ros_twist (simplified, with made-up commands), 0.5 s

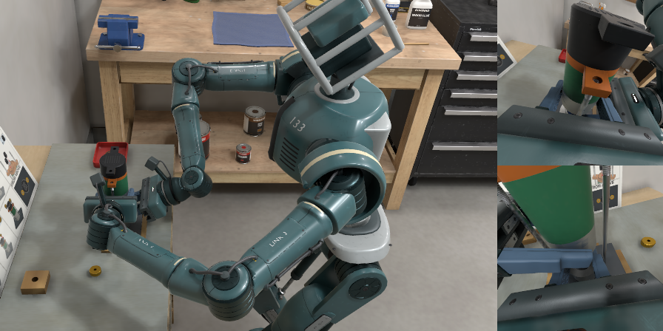R 528 54 69, 91 1 -42, 1 -100 0, 35. L 528 48 117, 0 -94 -34, -100 0 0, 58. Base. Camera 356 1043 988, -11 -78 -61, -99 8 7

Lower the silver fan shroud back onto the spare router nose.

right_twist: {linear: {x: -0.034, y: -0.001, z: 0.008}, angular: {x: 0.00, y: 0.00, z: 0.00}}
right_gripper: {position: 0.041}
left_twist: {linear: {x: 0.000, y: 0.000, z: 0.000}, angular: {x: 0.00, y: 0.00, z: 0.00}}
left_gripper: {position: 0.046}
cmd_vel: {linear: {x: 0.000, y: 0.000}, angular: {z: 0.000}}
